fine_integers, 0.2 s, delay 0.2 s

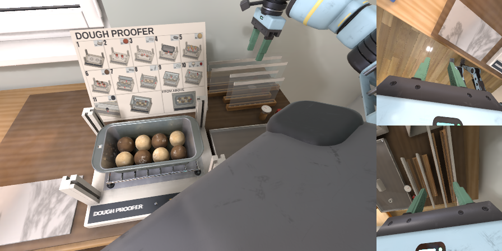R 496 -575 187, 1 12 -99, 89 -45 -4, 66. L 432 409 213, 9 -2 -100, -17 -99 0, 45. Base. Head -36 52. Camera 164 -44 508, 50 -36 -79, -58 -81 0
49643,-57458,18736,-25943,-15953,-1054,6554,43172,40927,21293,31145,-2685,1376,4480,0,0,0,-6222,9119

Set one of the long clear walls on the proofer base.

49943,-57573,17111,-25943,-15953,-1053,2992,43171,40928,21292,31144,-2685,1375,4480,-2,28,-3,-6202,9116
